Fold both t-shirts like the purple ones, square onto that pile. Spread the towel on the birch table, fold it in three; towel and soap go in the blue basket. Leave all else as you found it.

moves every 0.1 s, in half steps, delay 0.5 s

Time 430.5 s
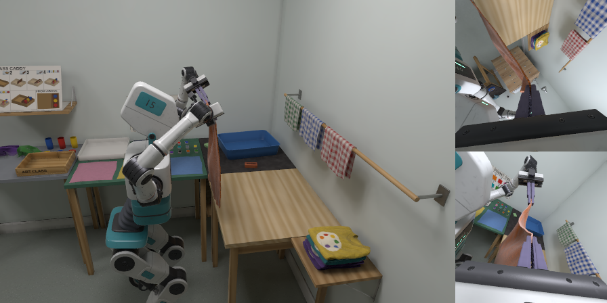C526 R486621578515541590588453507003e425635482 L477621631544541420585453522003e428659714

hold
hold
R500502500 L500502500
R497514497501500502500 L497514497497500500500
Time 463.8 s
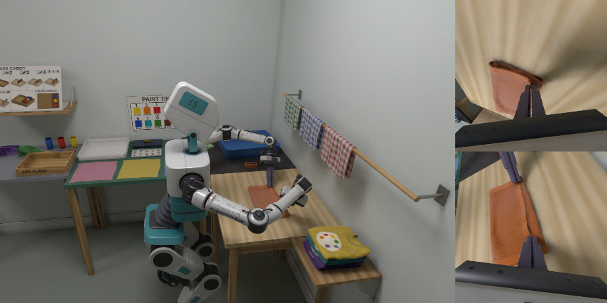C526 R578751590480585549592534480002e535709511 L568751645498585447579534551005e501694712

R509500495500500500516 L506500508500500500514
R510502494500502497500 L506500508502500499500
R513502494498504494500 L509502508505498496500
R515502493498504491500 L512502514505496493500
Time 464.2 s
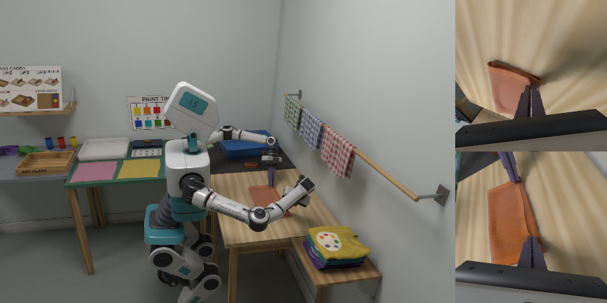C526 R582751590479585549592534480002e536708513 L570751645498585447579534551005e503694710

R518502490498502491500 L514502517505496490500
R522500489497504490500 L516500518507496489500
R525496489497504487500 L518496519508496491500
R522488489497504487500 L518486519507496489500
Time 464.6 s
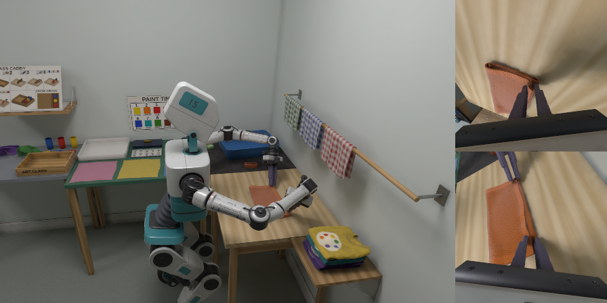C526 R584751589480585549592533480018e537708514 L572751647498585447579534551019e503694710

R521480487497504487503 L516480518507498489504
R510476487495498488500 L507478518508502491500
R499476483492492488505 L499476517509506492508
R493474480492490488500 L492476515512512492500e494476505
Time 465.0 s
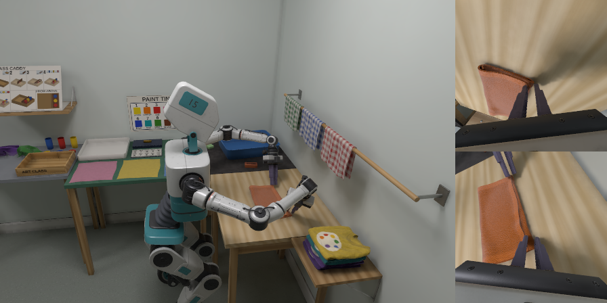C526 R588751587487587548594527477018e536707513 L575751650505587451580526555019e502693711

R490470479491488487500 L489474515512514492512e494476505
R486468478490486488500 L485472513513514491500e491478508
R481468477487484490504 L481474511513516491506e491478508
R476464478486484493500 L477472507512520495500
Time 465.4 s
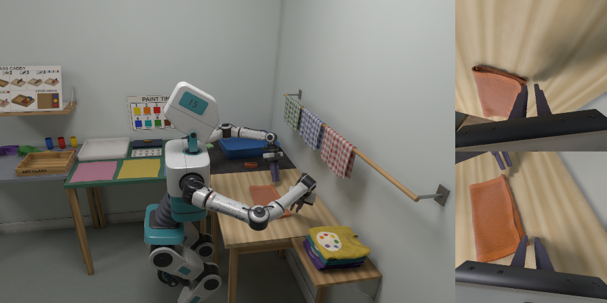C526 R592747584496589545595517475021e536705510 L578748654512589456581517556019e500691713

R472466479485484497500 L472472501509520498505
R469468479485482497500 L466474497507520499500
R469470482486484499503 L462478496507520502504
R470474483487486500500 L461480494507518502500
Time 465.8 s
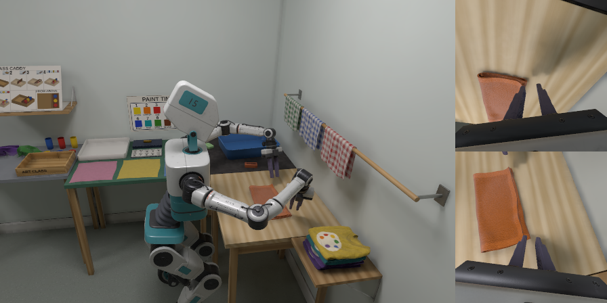C526 R590741579501592539598506483023e534700507 L576742658514592463587507550031e498686714

R474478488489488499500 L466484494506514500500
R484488493493492501500 L479492497503508500500
hold
hold
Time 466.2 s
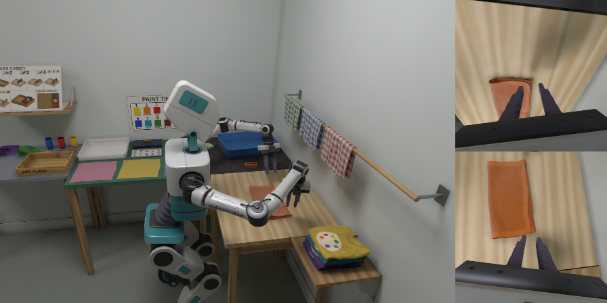C526 R584734575501596528600500495027e534695505 L570736658512594468593501536041e496682716

L500500500
hold
hold
R498500501
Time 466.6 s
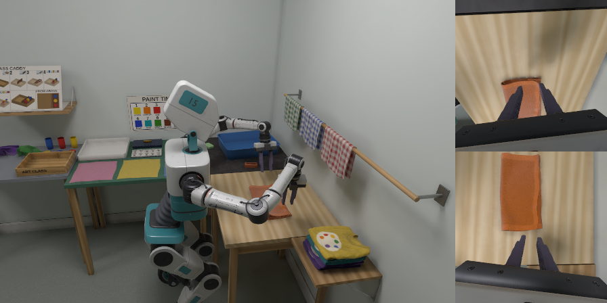C526 R579729572500598521600500504030e534692505 L563732657509595471596499526045e494680717

hold
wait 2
R488506508499498498497 L497502497500506500500
R475512516496496498494 L495502494503514500500
R468516522494494500500 L495502491504518499500
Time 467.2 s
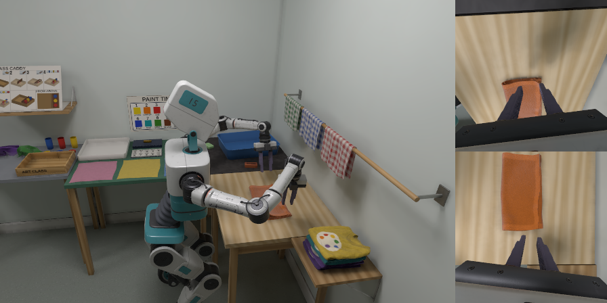C526 R578729572499598521600500504030e534692506 L563732657508595470596500526045e495680717

R467520523493494501490 L495502491504518499503
R464524523493494501500 L494504492503520500500
R463526521493492498496 L494504492503520500504
R466530519493492498500 L492504491504522499500
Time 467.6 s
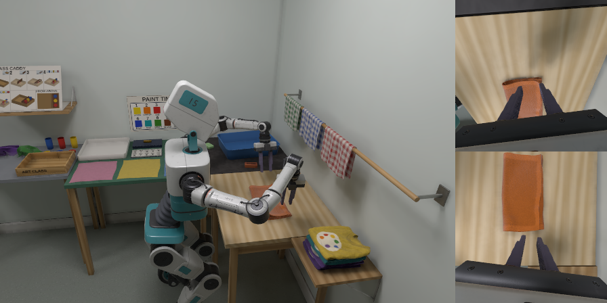C526 R576730573499598520600500505030e534692505 L562733657507595470597500523045e495680717

R467532517493492501500 L494506490506524498500
R469532516 L494506490504524499500e508490488
R472532513498498501496 L492506491506524500500e510492487
R477532509500500500500 L492506491506524500500
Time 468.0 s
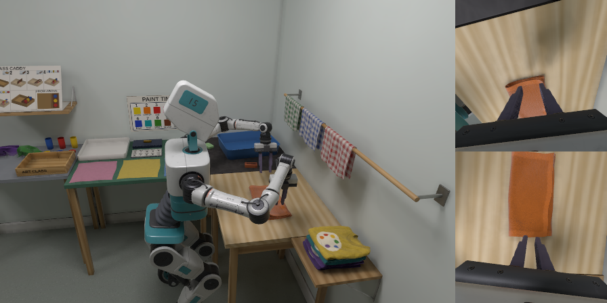C526 R569735578499599514600500510016e535693507 L561733655503596472600499508048e497680715

R481530508 L494508492504526499504
R483526504 L494508492506526498500
R484524500 L494508492507526499505
R487522498 L494510492506526500500
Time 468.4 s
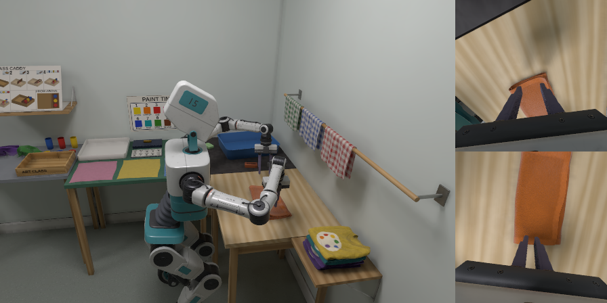C526 R562742582499599510599500515012e535696509 L560735653500597476600498491049e499680713

R489522496 L495510494504528499500
R490520498 L496508495506528498500
R494518500 L496510495507528499500
R497514500 L496512495504528499500
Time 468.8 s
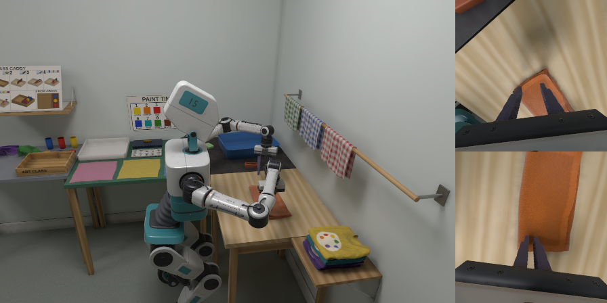C526 R558748583499599510599500514012e535699508 L558736651496598480596498471050e501680710

R500512500 L496512495503528497503
L497510497500528494500
R499502498 L499510496499526493500e498502504
R499494498 L499512496499526493500e498502504
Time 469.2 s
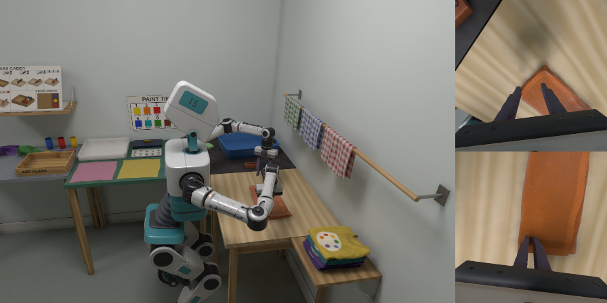C526 R555753583499599510599500514012e534702506 L557738650493599486587499451054e504680707

R499484498500500500504 L499514496500526494500e498500501
R500470497504500502500 L499514496500526494500e498502501
R503460495507502502509 L500512494499526493500e498508504
R504454489510504502500 L500512497499526493500
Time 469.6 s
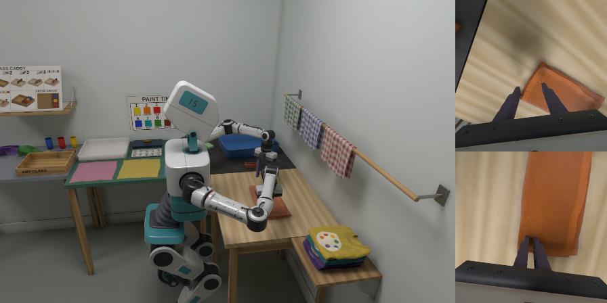C526 R555754583499599510599499514012e534703506 L556741649494599489575497433057e505682706

R504454483513502502510 L500514497499524493503
R505456478517502501500 L499514496499524496500
R507458471517504501506 L500512497499522496500
R507462462518504503500 L500512497500522494500
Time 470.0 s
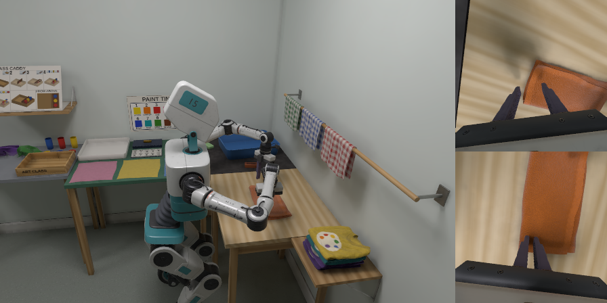C526 R555749582498599512599500514012e533701505 L556744648496599490559494420057e504682706

R511466457520504502505 L499514498500520494500
R511470451520504502500 L500514500499518496500
R511474448518502503503 L500512500499518496500
R511482451515502503500 L502510499499518496500
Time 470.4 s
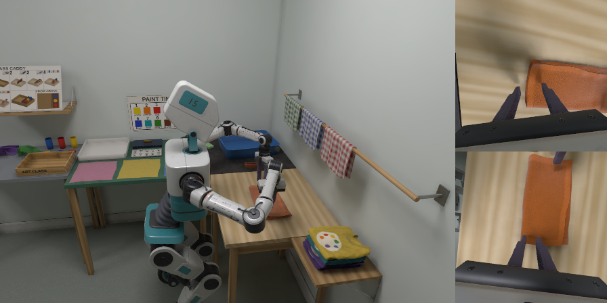C526 R556739578498597523599499512032e530699499 L556747647499599490543491410057e504684708

R511488457511502501500 L502510499500516497500
R506494474506502500500
hold
hold
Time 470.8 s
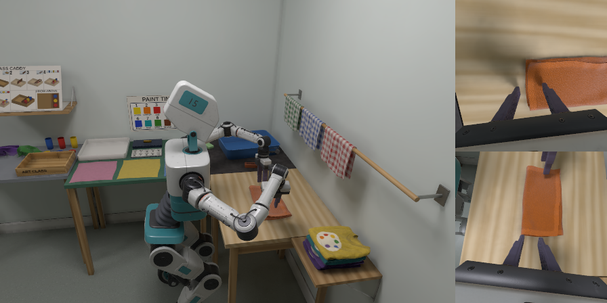C526 R558732568497593537600499509040e521698488 L556749647501599489528489405060e504686709

hold
L500508500
L500516500
L500520500
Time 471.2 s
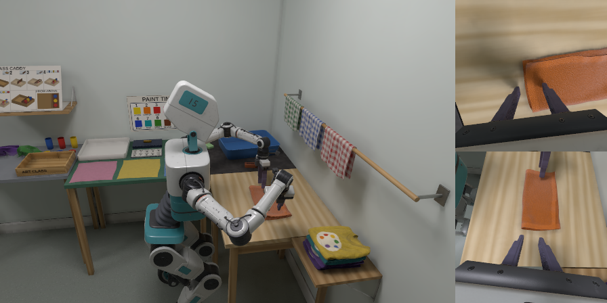C526 R560730561497590544600500507040e514698481 L556751647502599489519489403060e503687709

L500518500
L500516500
L500514500
hold
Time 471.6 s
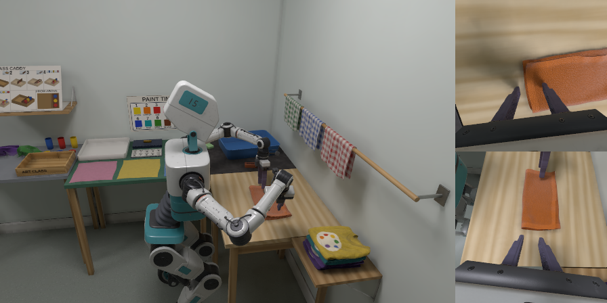C526 R560730561497590544600500507040e514698481 L556752647502599489519489403060e503688709

hold
L498506501500500500494
hold
hold
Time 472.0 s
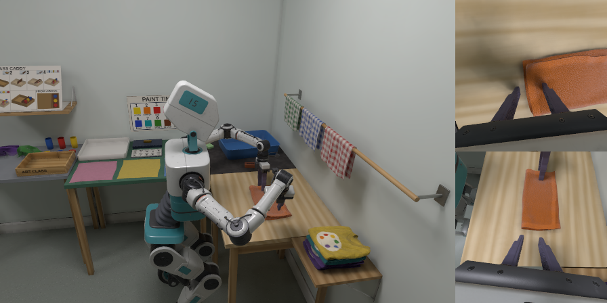C526 R560730561497590544600500507040e514698481 L556756647502599489520489403060e504690709

hold
L498506501503500500494
L499506498501500502500
L500506497500500500493
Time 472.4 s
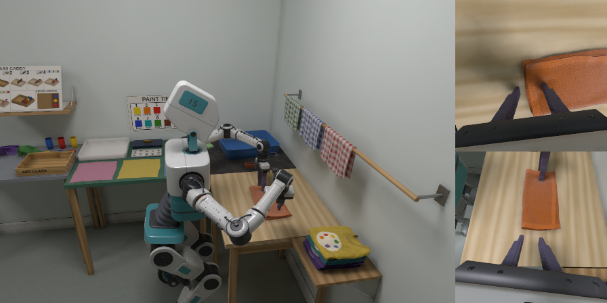C526 R560730561497590544600500507040e514698481 L556756647502599488520488403060e503690709

L500506494498500501500
L500506494498500501493
L500506494497500500500
L500506494497500500493
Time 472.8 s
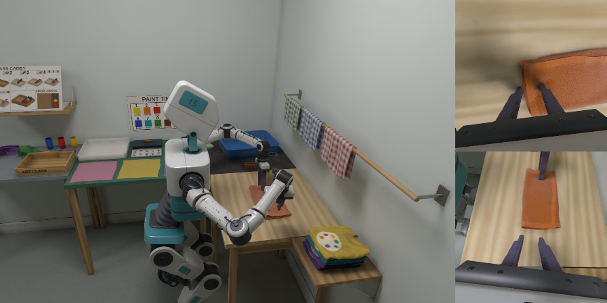C526 R560730561497590544600500507040e514698481 L556756646503599488519488403049e503690710

L501508492497500500500
L500508494497500500494
L499508493e498498501
L500508494498500501493
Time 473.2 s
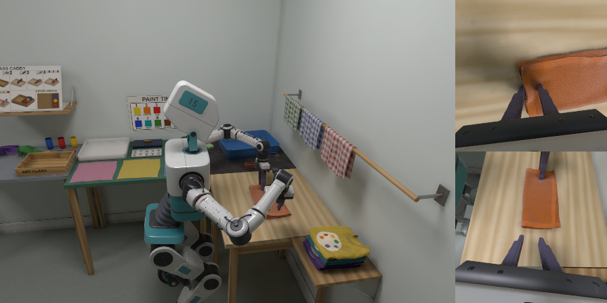C526 R560730561497590544600500507040e514698481 L556756645503599486520486403035e503691709

L501508492
L499508493501502502492
L501508492
L499508493501500502494
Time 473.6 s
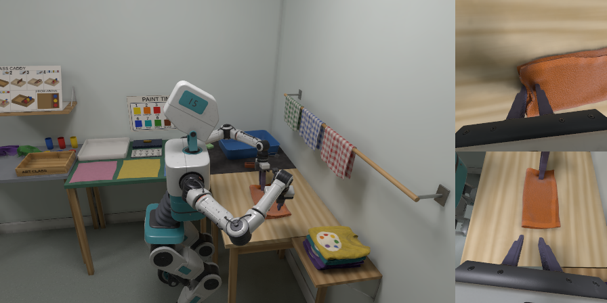C526 R560730561497590544600500507040e514698481 L557756644504598483519483403024e503691710

L499508493
L500510494
L500510494500500500500
hold
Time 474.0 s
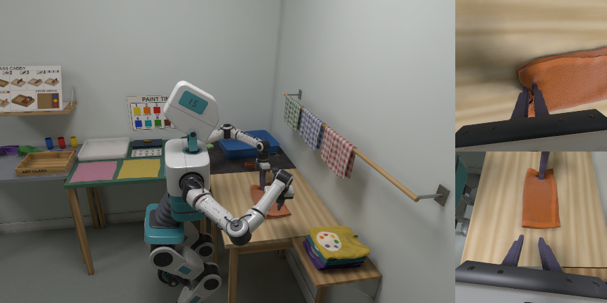C526 R560729561497590544600500507040e514699482 L557755642504598483519482403013e503690709

hold
hold
hold
L499494493
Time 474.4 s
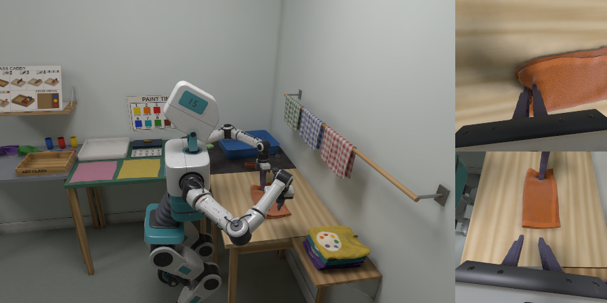C526 R560730561497590544600500507040e514699482 L557755641504598483519483403009e504690708

L501480489
L502470487
L502464487500498500500
L502460487
L502456487
L502454487
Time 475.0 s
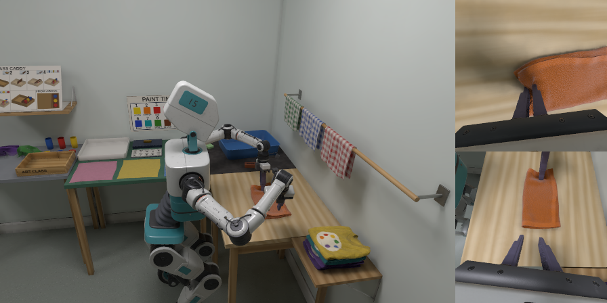C526 R560730561497590544600500507040e514699481 L557754641504598483519483403008e504690708

L504452486500498500500e505468485
L501450486500496500500
L503448485500496500500
L504446483500494500500
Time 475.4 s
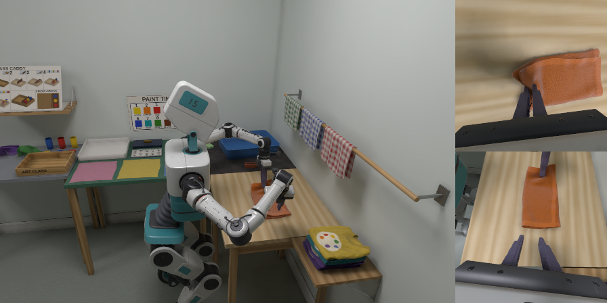C526 R560730561497590544600500507040e514699481 L558747638504598483520483404008e506687706

L504444483500494500500
L503440482500494500500
L503438482500492500500
L502438480500492500500
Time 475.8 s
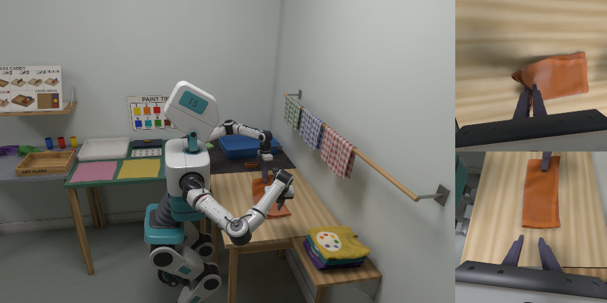C526 R560730561497590544600500507040e514699482 L558736635504599483521483404008e507681703

L501436483500492500500
L501436486500492500500
L501438489499492498500e496460477
L499440496499488498500
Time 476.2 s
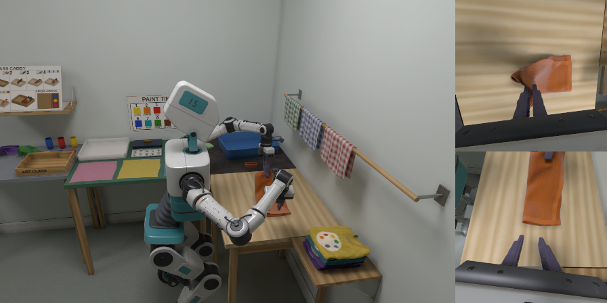C526 R560730561497590544600500507040e514699482 L559724631505599484526483405008e508675698

L497440503497484500500
L495438515496480498500
L492436528495478497500
L488436542495476497500
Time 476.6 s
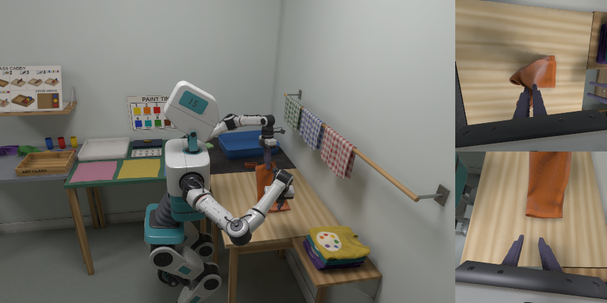C526 R560730561497590544600500507040e514699482 L559710627505599484531483407008e509668692

L487438550495474497500
L485442560495474497500
L485448560495476497500e463480534
L490470537497484497500
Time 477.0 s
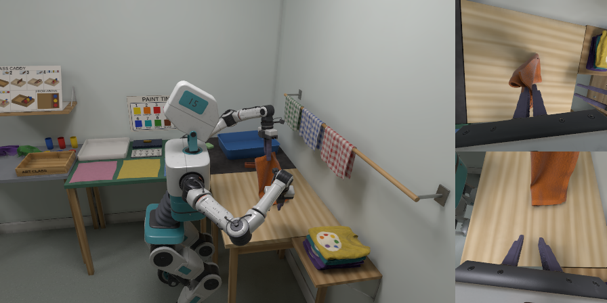C526 R560730561497590544600500507040e514699481 L559696628508598483541481411008e507660690

L498490513
hold
hold
hold
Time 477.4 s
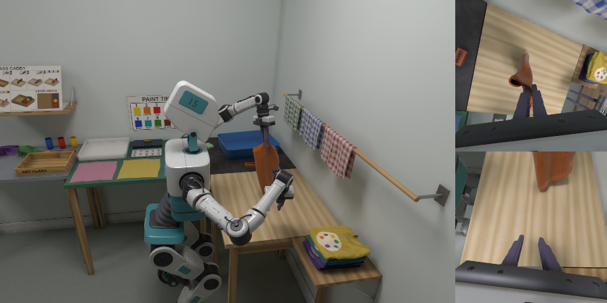C526 R560730561497590544600500507040e514699481 L556682639514597481557476421008e500656697

hold
hold
hold
hold
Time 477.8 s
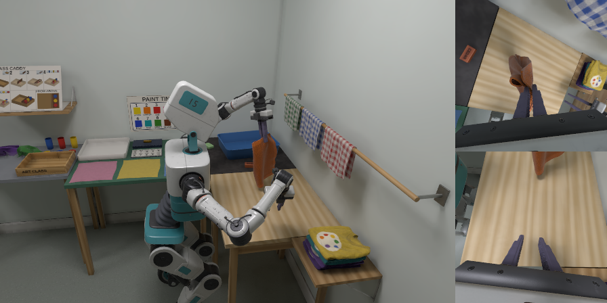C526 R560730561497590544600500507040e514699481 L555678644517597481562474426008e497654700

hold
hold
hold
hold
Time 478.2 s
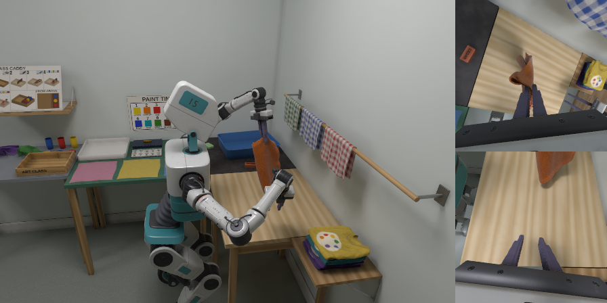C526 R560730561497590544600500507040e514699482 L555678644517597481562474426008e497654699

hold
hold
hold
hold
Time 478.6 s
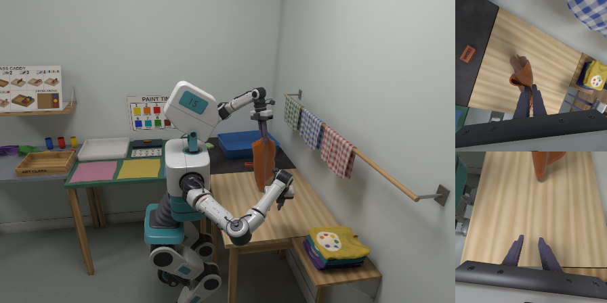C526 R560730561497590544600500507040e514699482 L555678644517597481562474426008e497654699

hold
hold
hold
hold
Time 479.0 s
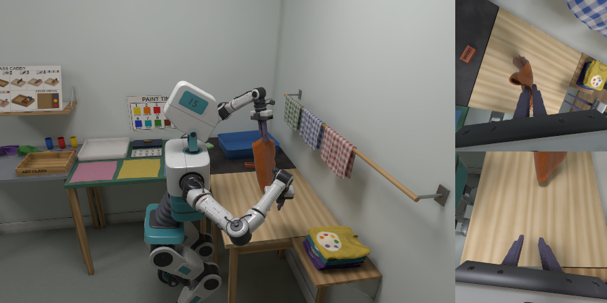C526 R560730561497590544600500507040e514699482 L555678644517597481562474426008e497654699

hold
hold
hold
hold
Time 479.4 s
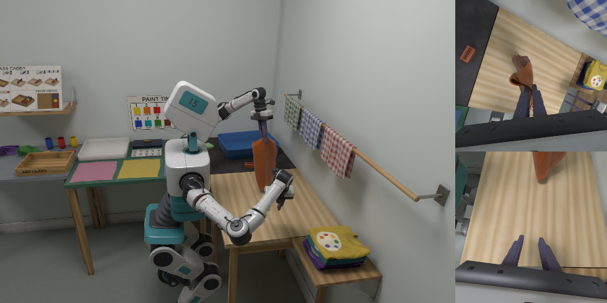C526 R560730561497590544600500507040e514699482 L555678644517597481562474426008e497654699

hold
hold
hold
hold
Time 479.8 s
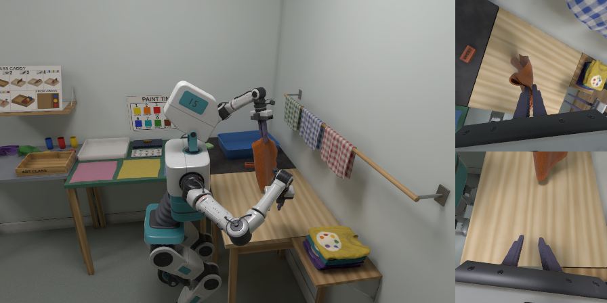C526 R560730561497590544600500507040e514699482 L555678644517597481562474426008e497654699

hold
hold
hold
hold
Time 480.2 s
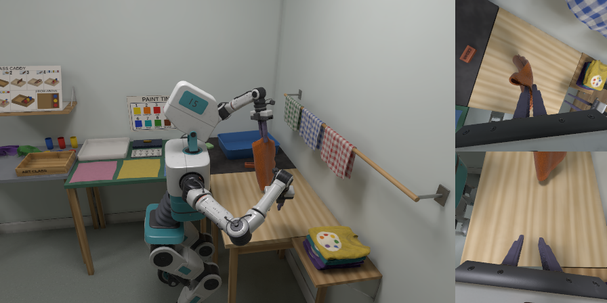C526 R560730561497590544600500507040e514699482 L555678644517597481562474426008e497654699

hold
hold
hold
hold
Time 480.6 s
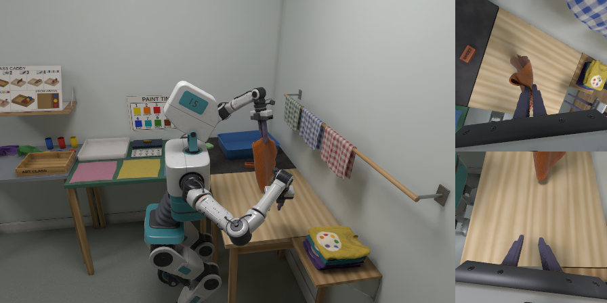C526 R560730561497590544600500507040e514699482 L555678644517597481562474426008e497654699

hold
hold
hold
hold
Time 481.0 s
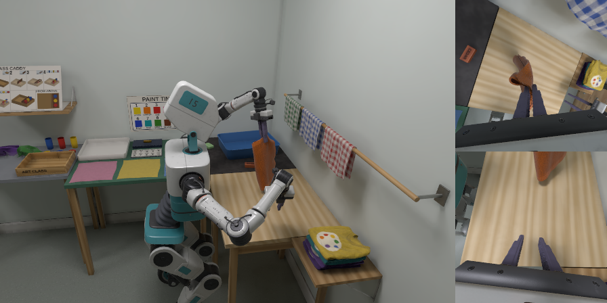C526 R560730561497590544600500507040e514699482 L555678644517597481562474426008e497654699

hold
hold
hold
hold
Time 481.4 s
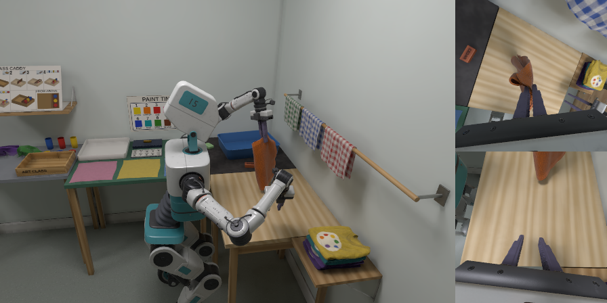C526 R560730561497590544600500507040e514699482 L555678644517597481562474426008e497654699

hold
L499494511500496500500
L497486521499492498500
L495482531497490497500e477490519
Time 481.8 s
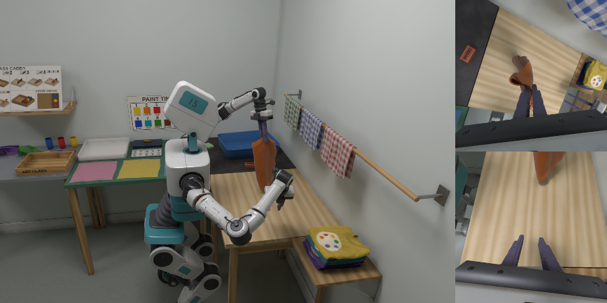C526 R560730561497590544600500507040e514699482 L555678644517597481562474426008e497654699

L494482534497488497500e468484522
L494480536497486497500e471488522
L495478541496484495500e476494521
L494478545495484497500e475498524
L493478548495484497500
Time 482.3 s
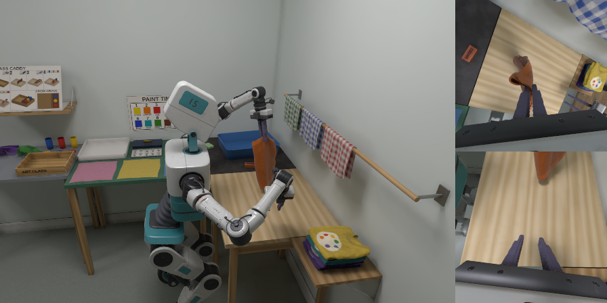C526 R560730561497590544600500507040e514699481 L555677646518597481564474427008e496654700

L493480551496482495500
L493482553498482494500
L491484557496480495500
L491488560496480495500
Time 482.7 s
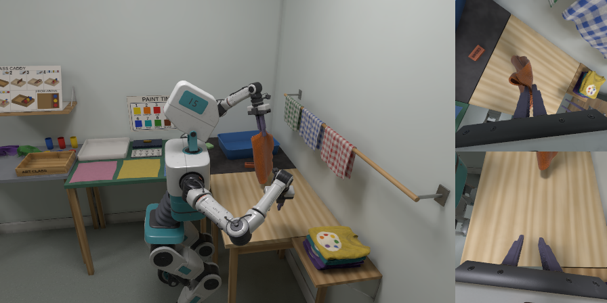C526 R560730561497590544600500507040e514699481 L554673654522596481570470435008e490651705

L492490565498480494500
L493490566499480493500
L493490569498480491500e462508527
L493490572496480493500
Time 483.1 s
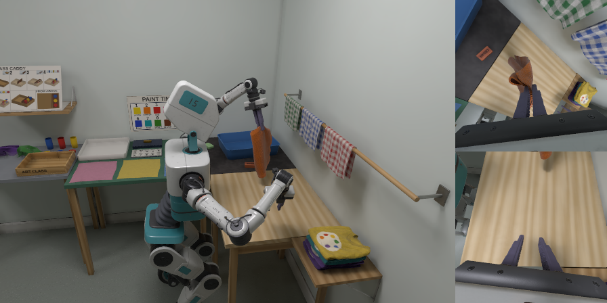C526 R560730561497590544600500507040e514698481 L552668665528594481576466445008e484652711

L493492575496480493500
L494492576498478491500
L492494577498478491500
L494494579498478491500
